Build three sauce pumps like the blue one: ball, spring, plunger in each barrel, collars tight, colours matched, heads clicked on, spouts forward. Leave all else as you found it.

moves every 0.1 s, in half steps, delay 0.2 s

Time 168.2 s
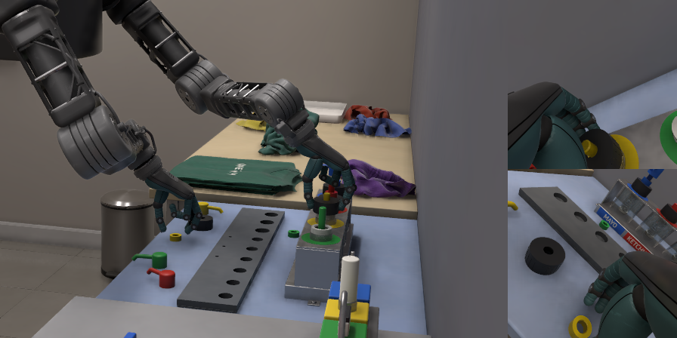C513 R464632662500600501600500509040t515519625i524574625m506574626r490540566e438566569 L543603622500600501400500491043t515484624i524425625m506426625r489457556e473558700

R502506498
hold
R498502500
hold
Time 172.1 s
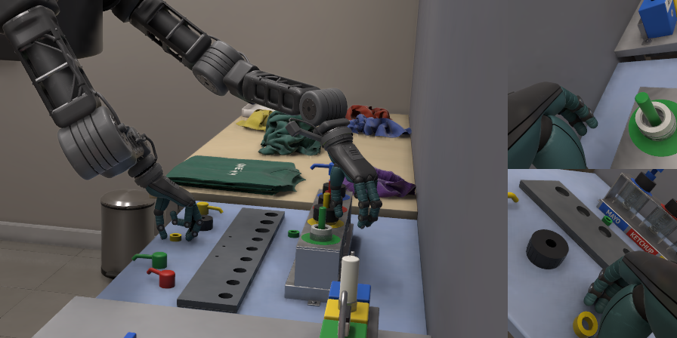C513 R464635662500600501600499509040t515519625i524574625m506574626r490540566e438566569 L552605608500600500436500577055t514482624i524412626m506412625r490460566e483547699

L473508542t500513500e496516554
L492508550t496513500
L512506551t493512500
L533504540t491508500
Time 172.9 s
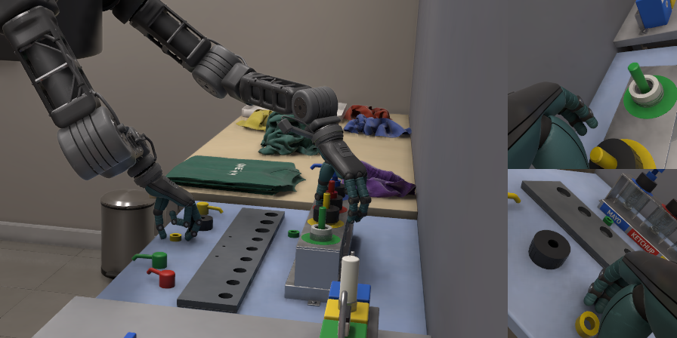C513 R464635663500600501600499509040t515519625i524574625m506574626r490540566e438566570 L550606620499600501436499577076t517504624i524412626m506412625r490460566e483550711

L507500452t501490501
L485500453t506491501
L467502460t510493501
L451504478t513499501
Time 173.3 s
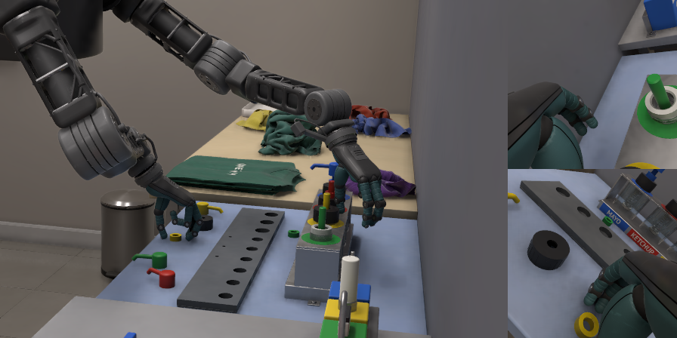C513 R464635662501600501600499509040t515519625i524574625m506574626r490540566e438566570 L555606611500600501436499577063t503491623i524412626m506412625r490460566e484546700

L446506500t514506501
L456508527t510511501
L471508544t504514501
L492506552t498515500e500506550
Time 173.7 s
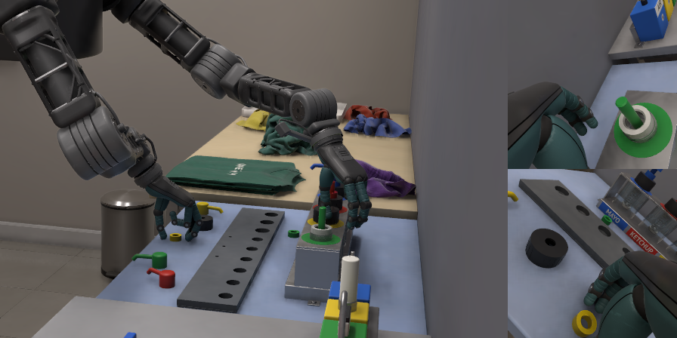C513 R464635662500600501600500509040t515519625i524574625m506574626r490540566e438566569 L546606609500600500436500577056t522483624i524412626m506412625r490460566e482550704

L512506551t494513500
L533504538
L544502523t492502500
L546500499t491496500
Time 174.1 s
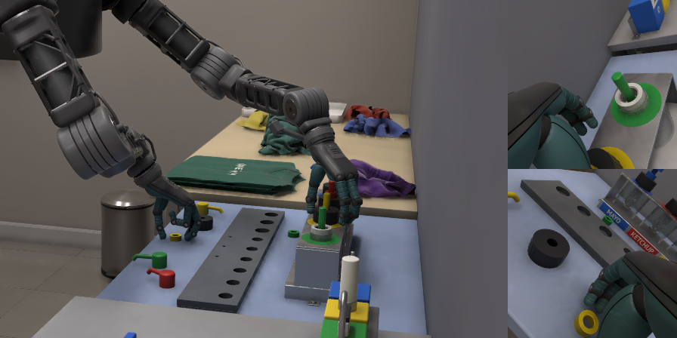C513 R464635662500600501600500509040t515519625i524574625m506574626r490540566e438566570 L547606618500600501436499577075t523503624i524412626m506412625r490460566e482550712

L542500479t491492500
L527500460t495490500
L508500448t500490500
L486500451t505492501
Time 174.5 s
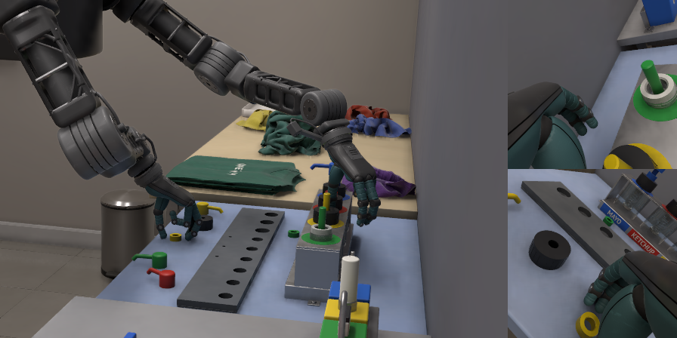C513 R464635663500600501600499509040t515519625i524574625m506574626r490540566e438566570 L555607617499600501436499577074t510501623i524412626m506412625r490460566e484548707

L465502457t509494501
L450504474t512500502
L436506491t515505502
L440510522t514511502
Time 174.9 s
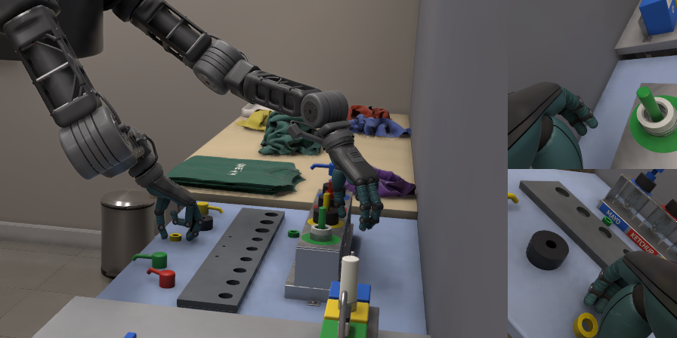C513 R465635662501600501600499509040t515519625i524574625m506574626r490540566e438566570 L553606609501600500437500577057t504484623i524412626m506412625r490460566e483546699

L454508549t509514500
L483502567t501508500
L503500566500498500500t496503500e499504566
L509502545500480500500t494500500
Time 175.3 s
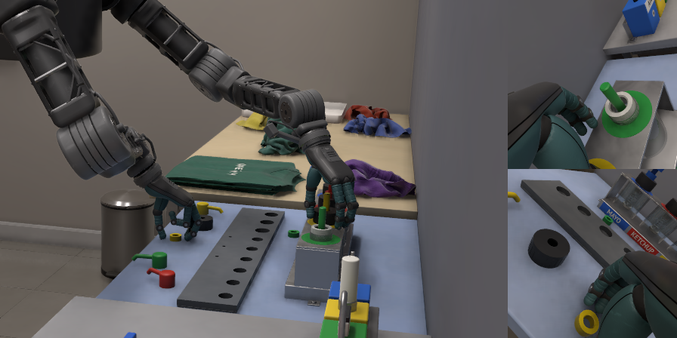C513 R464635662500600501600500509040t515519625i524574625m506574626r490540566e438566569 L542607614500600501436500577066t521493625i524412626m506412625r490460566e481552708

L505504518500456500500
L498504500500434502500
L498502496500420500500t499499500
L500500498500414500500
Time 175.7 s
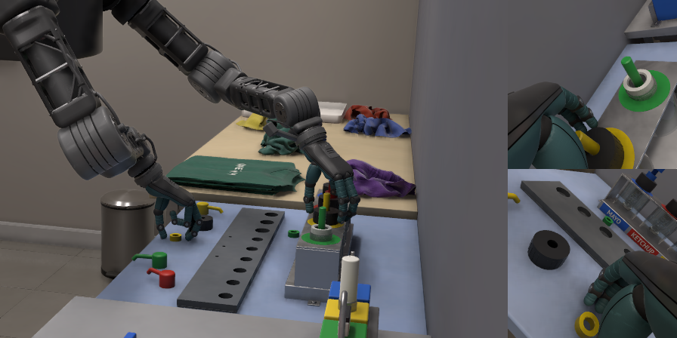C513 R464635662500600501600500509040t515519625i524574625m506574626r490540566e438566569 L543607622500600500421500561067t516494625i524412626m506412625r490460566e479554717

L502500500500412500500e485510433
L500500498502414500500
L500500498502416498500e494486419
L498498498502430498500e505474434
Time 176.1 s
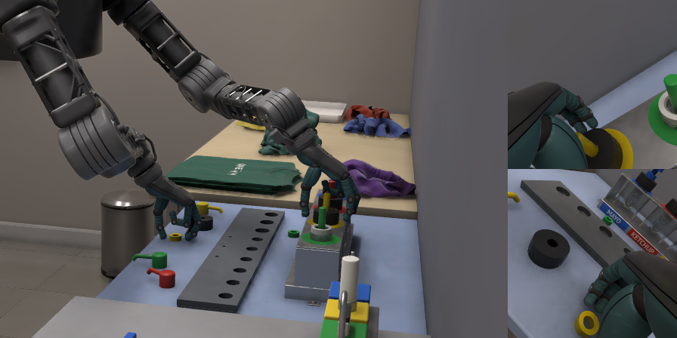C513 R464635662500600501600500509040t515519625i524574625m506574626r490540566e438566570 L543608622499600500400499495066t515494625i524412626m506412625r490460566e474558702

L500498500502452500500e511472455
L500500502502474500500
hold
hold
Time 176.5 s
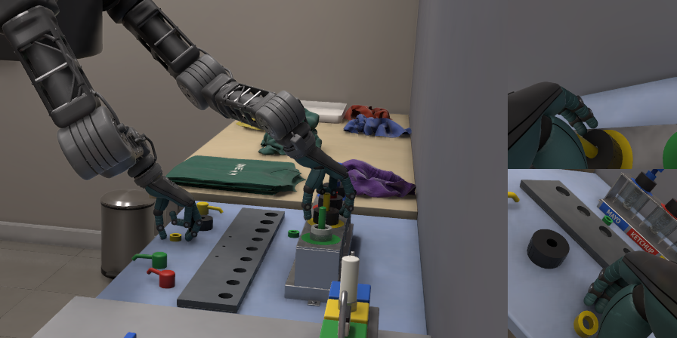C513 R464635662500600501600499509040t515519625i524574625m506574626r490540566e438566570 L543607622500600500409500459066t515494625i524412626m506412625r490460566e475554691

hold
hold
hold
Lt500496500i500505500m500505500
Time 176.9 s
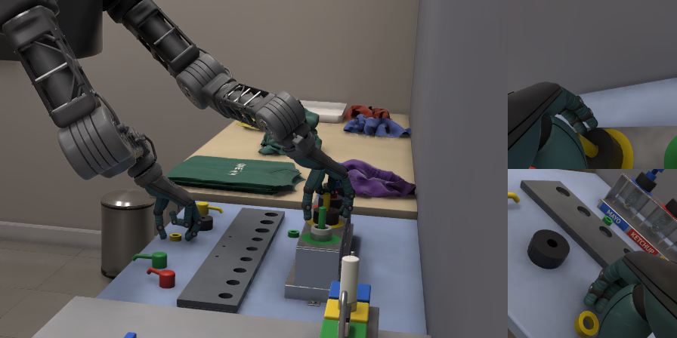C513 R464635662500600501600499509040t515519625i524574625m506574626r490540566e438566570 L543607622500600501409500458066t515494625i524412626m506412625r490460566e475554691

L502500500e508492503
Li500505500m500505500e510490503
Lt500496500i500505500m500505500
Li500505500m500505500
Lt500497500i500505500m500505500
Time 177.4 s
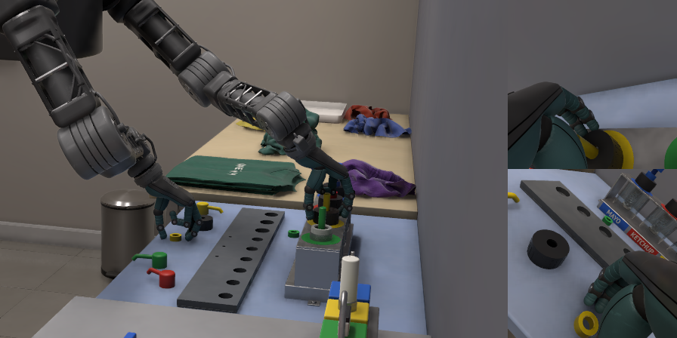C513 R464635662501600501600499509040t515519625i524574625m506574626r490540566e438566569 L543607622500600501409500458057t515490625i524418626m506418625r490460566e476552691

Lt500496500i500505500m500505500
Lt500496500i500505500m500505500
Lt500501500i500506500m500505500
Lt500494499i499503499m500502499
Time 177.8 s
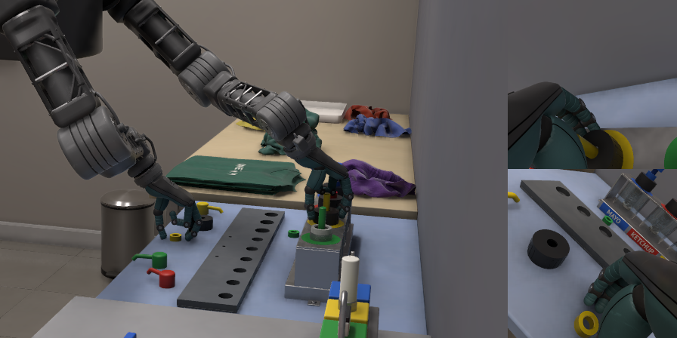C513 R464635662500600501600499509040t515519625i524574625m506574626r490540566e438566570 L543607622500600501409500458047t515486625i524424626m506425625r490460566e476552692

Lt501476496i498511498m500510497r500500498
L498500498t503460488i498518495m500517494r500500497
Lt504455484i498523493m500520492r500500497
Lt505455484i497525493m500523492r500500497
Lr500500497
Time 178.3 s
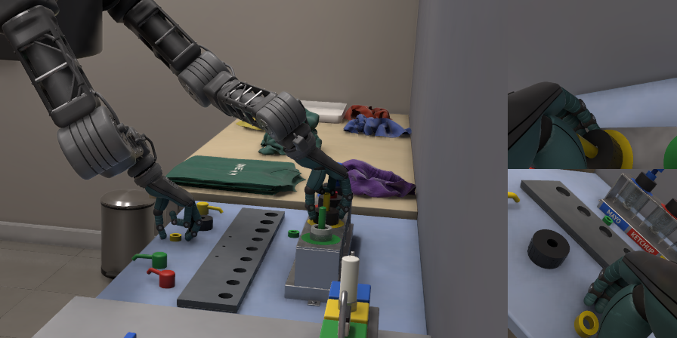C513 R464635662500600501600500509040t515519625i524574625m506574626r490540566e438566570 L543608622500600501409500458042t515483624i525426625m506426625r490460563e476552691

Lt505456483r500500497
L500500500500502500500t505455483r500499497
L500500500500506500500e507496509
L500500500500512500500e511496519
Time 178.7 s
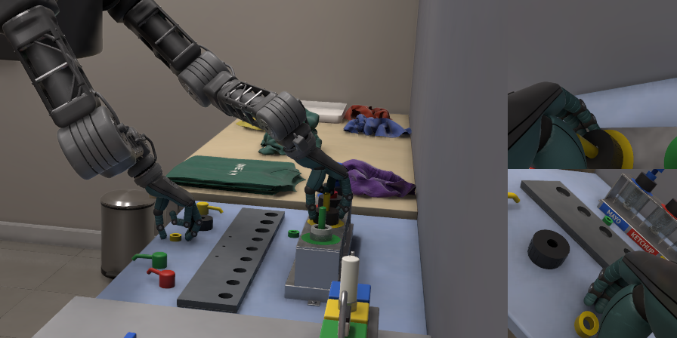C513 R464635662500600501600500509040t515519625i524574625m506574626r490540566e438566570 L543607622500600501409500458042t515483625i524426625m507427625r490460559e476552691

L500500498500522500500r500499498
L500500498500528500500
L500500498498530500500
L500500498500500500500t499455483r500499499
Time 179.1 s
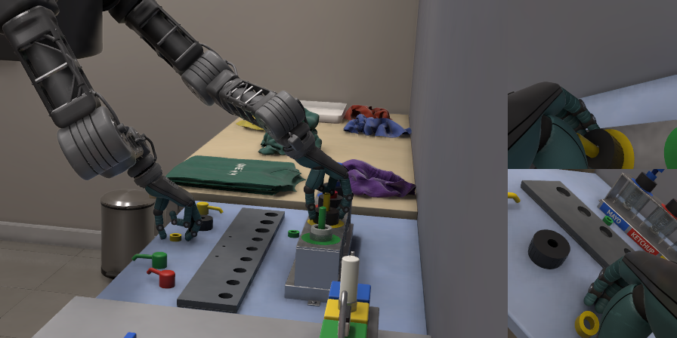C513 R464635662500600501600500509040t515519625i524574625m506574626r490540566e438566570 L543607622500600501405500469042t518483625i524426625m506427625r490458557e478552695

hold
hold
hold
hold
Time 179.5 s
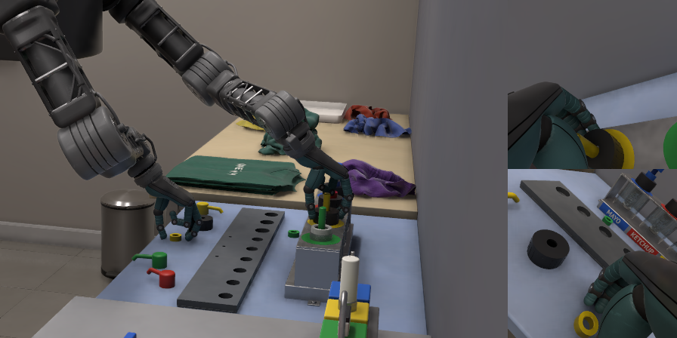C513 R464635662500600501600499509040t515519625i524574625m506574626r490540566e438566570 L543607622500600501404500470042t518483625i524426625m506427625r490457556e478552696

L500500498500502500500
L500500496498510500500t499455483m499521491
L501500492498518498500
L501500492498522498500
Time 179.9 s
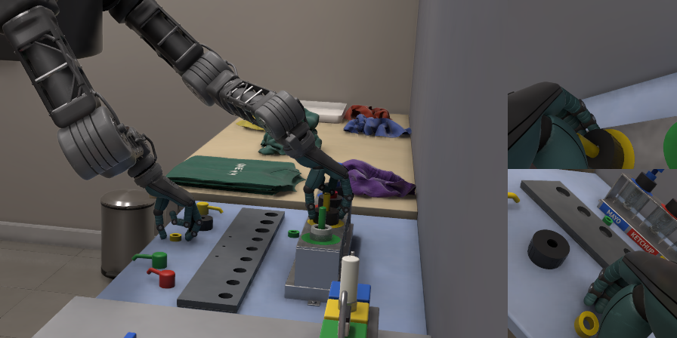C513 R464635662500600501600499509040t515519625i524574625m506574626r490540566e438566569 L543607622500600501404500473042t518483625i523426625m506428625r490457556e478553697

L500500494498524500500
L500500494498524500500t498455483i499525493
L498500494500524500500
L499500492500520500500t496455483
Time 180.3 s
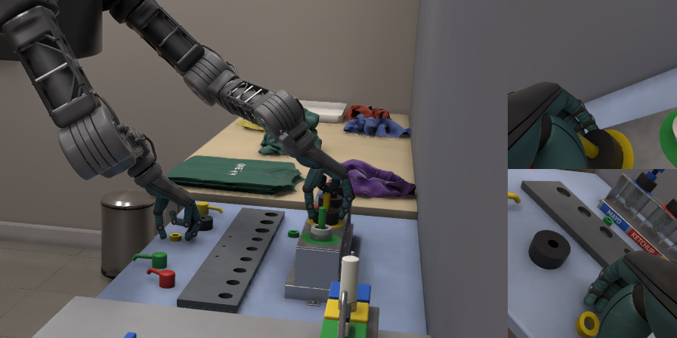C513 R464635662500600501600500509040t515519625i524574625m506574626r490540566e438566570 L543607622500600500401500485041t519483625i523426625m504428625r490457556e478553700

L499500492498514500500
L500500498500498500500t494455483
hold
Lt493455482
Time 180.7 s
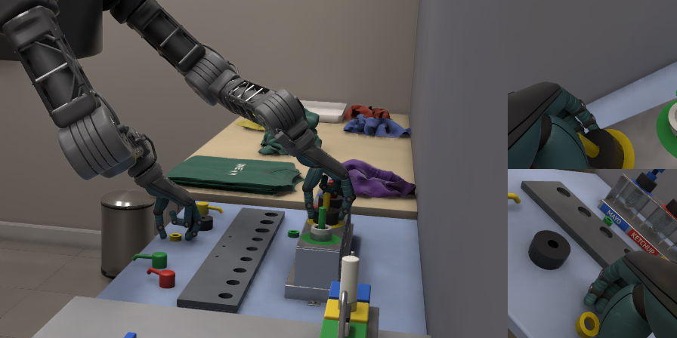C513 R464635663500600501600499509040t515519625i524574625m506574626r490540566e438566570 L543608622500600500400500494041t520483625i524426625m504428625r490457556e479553703

hold
hold
Rt500506500i500495500m500494500 L500500498500494500500t498466490i498518496m501515495
L500500498500486500500t497488498i500506499m501505498
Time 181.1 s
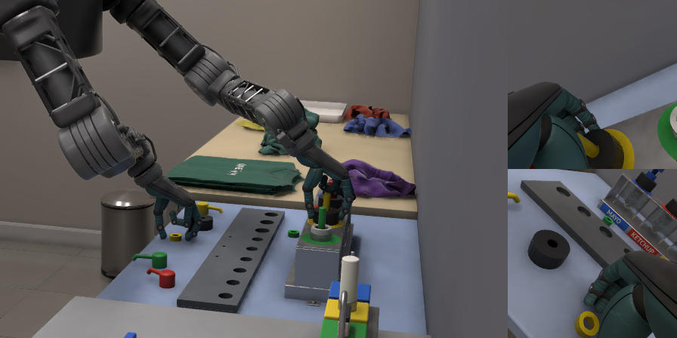C513 R464635662500600501600500509040t515519625i524574625m506574626r490540566e438566569 L543608622500600501400500491041t519483625i524426625m504428625r490457556e479553702

Rt500505500i500495500m500494500 L500500498500490500500t500501500i500499500m500499500
Rt500505500i500495500m500494500 Lt501503500i500497500m499497500
Rt500504500i500495500m500494500 Lt501504500i500495500m499496500
Rt500505500i500495500m500494500 L500498498t499512499i500486500m501486500r500502504
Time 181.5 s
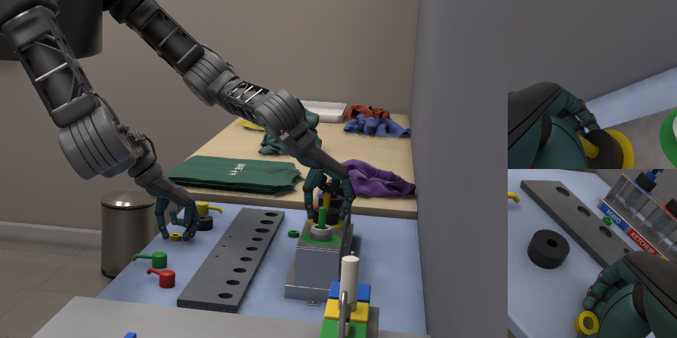C513 R464635662500600501600500509028t515525625i524568625m506567626r490540566e438566569 L543607622500600501401500483046t518486625i524424626m504426625r490457556e478553700

Rt500500499i500495500m500499499 L500488500t498508500i500491500m502488500r500503506
Rt500502500i500499500m500498499 L500472500t497503500m502493500r500502507
Rt501508498i499498499m500496498r500500499 L500452502m501499500r500500506
Rt501514497i499496499m500494498r500500497 L500436504t499498500r500500504
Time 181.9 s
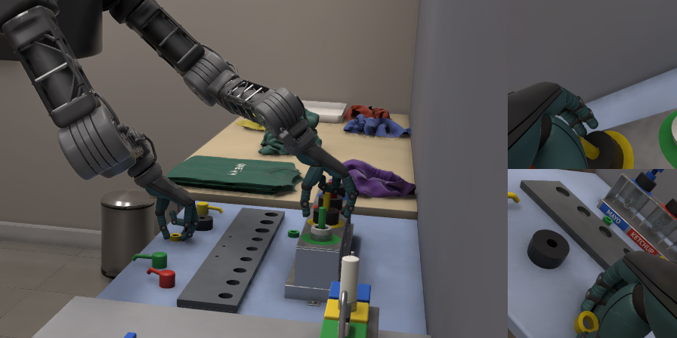C513 R464635662500600501600499509022t515526625i524563626m506563626r490540566e438566569 L543606621500600501401500484067t517495624i524413626m505413625r490460561e478553700

Rt501512497 L491436509500510500500
Ri499495498m500494498r500500497 L481448519500522500500r500500501e512494551
Ri499494498r500500497 L463474537500530500500t499499500e505504577
Rt501511497r500500497 L448498552500534500500e491514596
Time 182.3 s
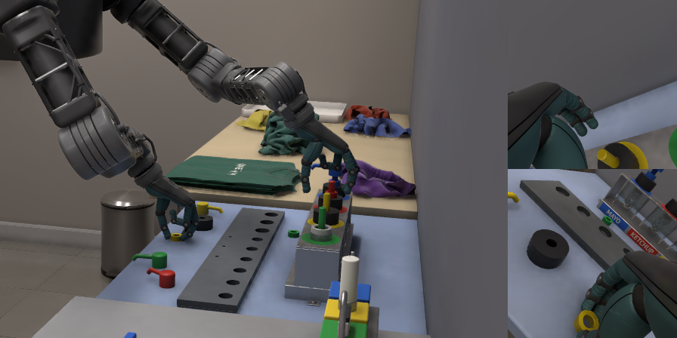C513 R464635662500600501600499509020t515529624i524564626m506563626r490540563e438566569 L542593623500600501401500489065t516493624i524413626m506413625r490460565e481551703

R500500500r500500497 L435516562500536500500e480518605
Rt501512497m500493498r500501497 L431522567500536500500
L431528569500534502500
Rr500501498 L429532571500534502500
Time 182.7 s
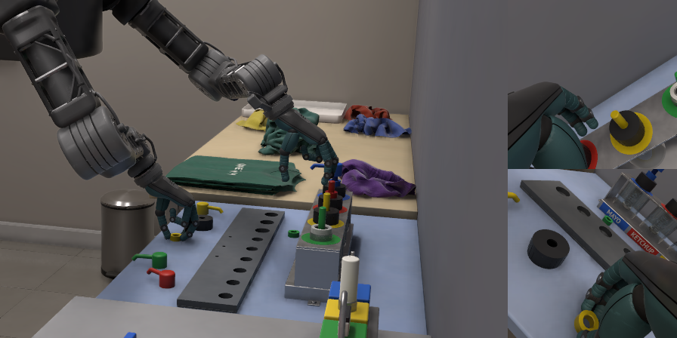C513 R464635662500600501600500509020t515529624i524564625m506563626r490540559e438566569 L531593634501600501401501514064t515493624i524413626m506413625r490460566e479553722

Ri499494498r500501498 L429534569500534500500
Rt501513496 L429536569500534500500
Rr500501499 L431538569500532502500e459472595
Rm500493497 L431540569500532502500
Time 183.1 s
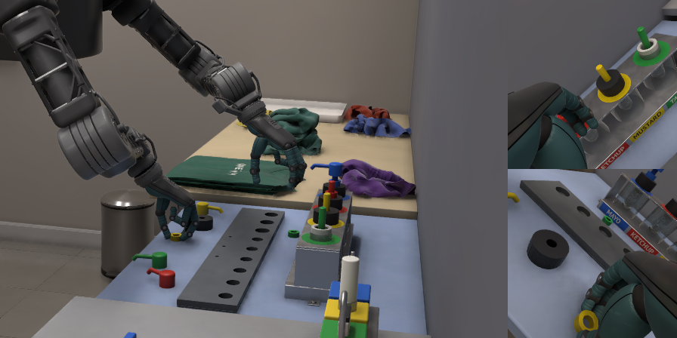C513 R464635662500600501600500509019t515529624i524563625m506562626r490542556e438566569 L513601651502600500409501542064t515493624i524413626m506413625r490460566e468553750

R500494500 L433540569500532502500
R500484500t501514496i499493498 L431540567500532500500
R510470495500502500500 L431542567500534500500
R525458488500506500500m499492497 L433544567500534502500
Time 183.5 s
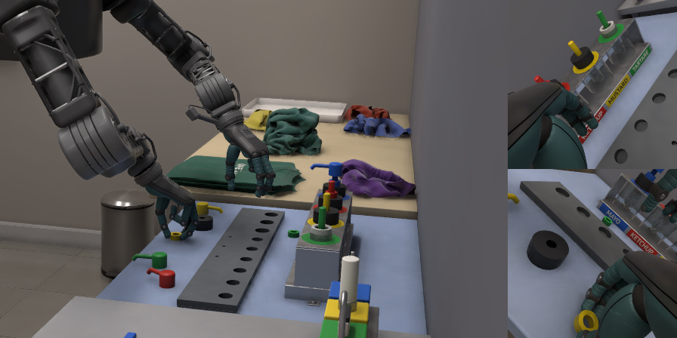C513 R464634662500600501600500509019t515529624i524563625m507562626r490543556e438566569 L501608664501600500420501560064t515493624i524413626m506413625r490460566e461548765

R544448477500506500500 L435544566500534502500
R560444468500506500500e526470474 L439544562500534500500
R575442461500508500500e530464470 L448538550500532500500
R585442458498508500500e528462468 L461532537500526500500
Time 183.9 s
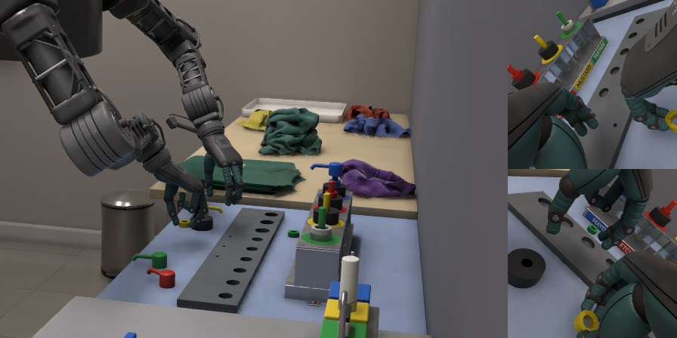C513 R472623658500600501600500505019t515529624i524563625m506562626r490543556e441562565 L485619680501600500440500580064t515493624i524413626m506413625r490460566e450535781

R588444454498508500500e524462470 L478522524500520500500
R590448452500508500500e522462470 L487516513500514502500
R590450452500506500500e520462471 L496510506500508502500
R592452452500506500500e520462475 L498506502500506500500
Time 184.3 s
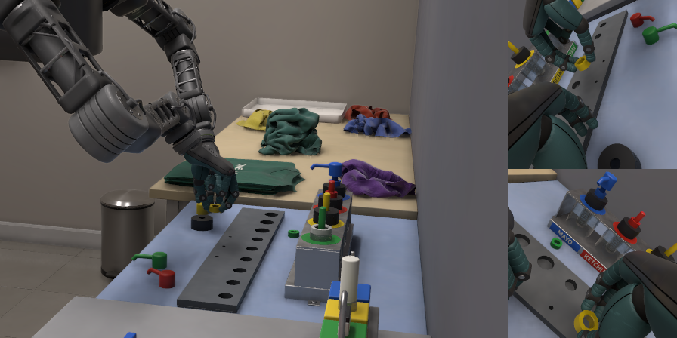C513 R488612649500600500600500499019t515529624i524563625m506562626r490543556e446556560 L479624685501600500453501588064t515493624i524413626m506413625r490460566e448532783

R592452454500508500500e519464481
R592454452500508498500e519466483
R592456452500508498500e519466487
R592458452500508500500e519466491
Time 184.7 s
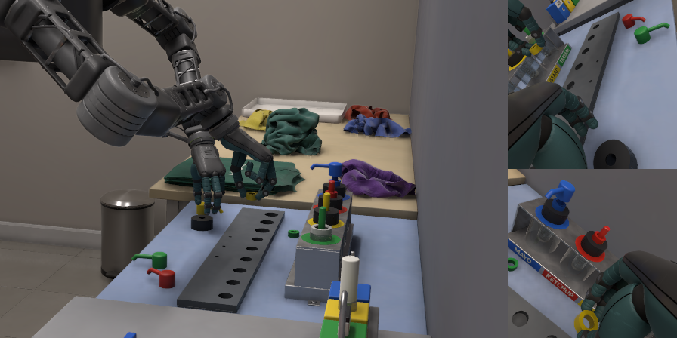C513 R510601638501600501600499494019t515529624i524563625m506562626r490543556e451546554 L478625686501600500456500590064t515493624i524413626m506413625r490460566e448531784

R594458453500508500500e520468497
R592460452500508500500e520470499
R581466458500506498500e520474503
R569474465500506498500
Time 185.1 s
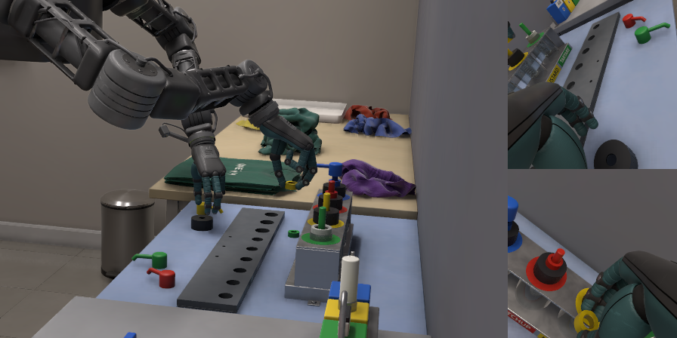C513 R530592628500600501599500488019t515529624i524563625m506562626r490543556e456539553 L478625686501600500456500590064t515493624i524413626m506413625r490460566e448531784

R554484474500506500500
R539492481500506500500
R525498488
R513502493
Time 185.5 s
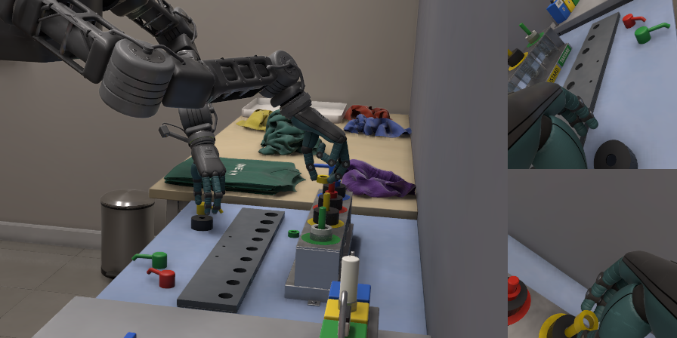C513 R541588622500600501599500484019t515529624i524563625m506562626r490543556e458536554 L478625686501600500456500590064t515493624i524413626m506413625r490460566e448531784

hold
R500502498500502500500
hold
hold
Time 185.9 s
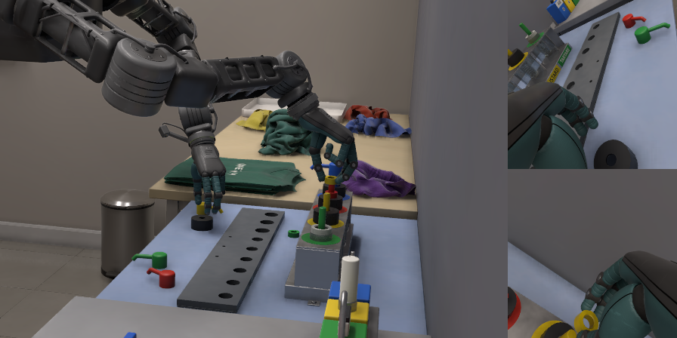C513 R544588621501600501598499483019t515529624i524563625m506562626r490543556e459536555 L478625686501600500456500590064t515493624i524413626m506413625r490460566e448531784

R496514504
R494528506500500498500
R494528506
R496516504
